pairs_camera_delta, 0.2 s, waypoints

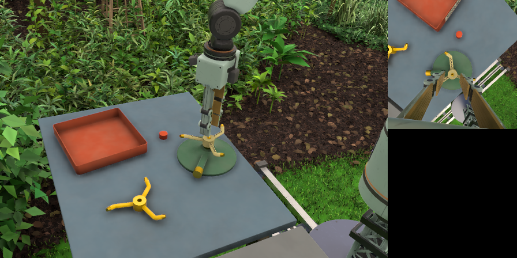R 51 -18 1213, -8 80 59, 47 -50 73, 52. Base. Camera 833, 7 -80 -59

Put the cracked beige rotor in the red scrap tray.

position x=+0 y=+0 z=+0 rotation rx=-0.3 ry=+0.4 rz=-0.4 grip=+1 | base forward=+0 left=+0 turn_left=+0.0
